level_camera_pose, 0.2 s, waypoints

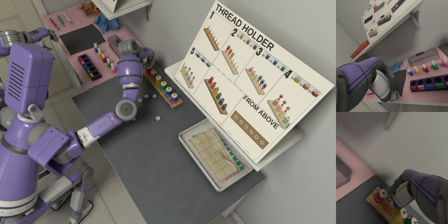R -114 975 979, 2 100 2, 70 -3 72, 12, tips 14 32 125, 21 58 126, 4 60 125, -13 53 122. L -597 879 1022, 16 94 30, -44 34 -83, 40, tips 15 -19 124, 21 -74 126, 4 -74 125, -13 -74 122. Base. Camera 1081, 0 83 56, 100 0 0
R471744495502600502570497572012t500500500i500500500m500500500r500500500 L351720505516594530456534417040t500500500i500500500m500500500r500500500 B500500500

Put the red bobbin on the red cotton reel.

R472744499502600502569497573000t501512497i499493498m500495498 L351720506516594530456534417040i500501500m500501500
